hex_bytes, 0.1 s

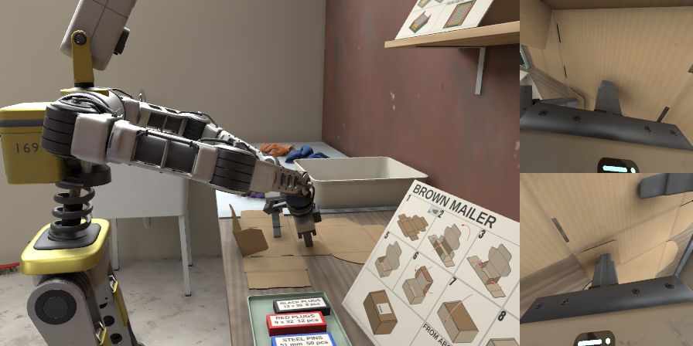R 132 460 1098, 22 90 38, -7 -37 93, 0. L 50 468 1180, 8 84 -53, 7 53 85, 0. Base. Camera 484, 0 23 97, 100 0 0

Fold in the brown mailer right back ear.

7E27FA780800800800FEE800800800800800800FFF800800800
